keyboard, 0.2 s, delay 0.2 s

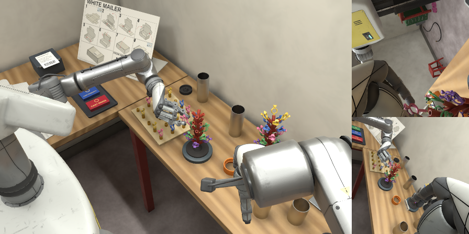R 113 572 364, 0 100 0, 10 0 99, 104, tips 9 -10 133, 25 112 135, 7 113 135, -11 113 131. L 1 799 786, 87 33 -36, 36 6 93, 7, tips 16 -34 134, 17 -67 135, 7 -49 69, -11 -45 62. Base. Camera 960, -2 71 71, 100 3 0

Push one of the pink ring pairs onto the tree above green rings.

L> d2 f1 s1 q4 x7
